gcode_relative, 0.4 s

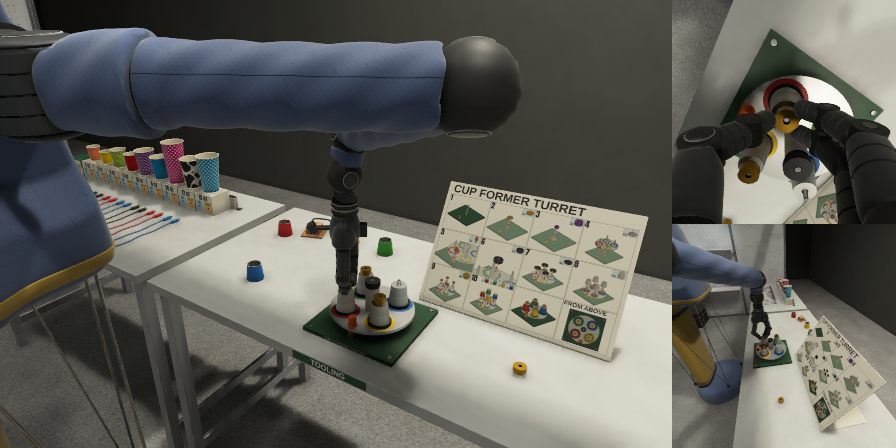R 570 -394 124, 0 0 -100, 88 48 0, 17, tips 0 -20 176, 15 20 178, -15 19 178. Base. Camera -248 -944 710, 75 53 -40, 57 -82 -2

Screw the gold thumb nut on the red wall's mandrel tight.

G91 G1 X-0.2 Y2.5 Z-1.2 A0.0 B0.1 C-39.9 S1.8
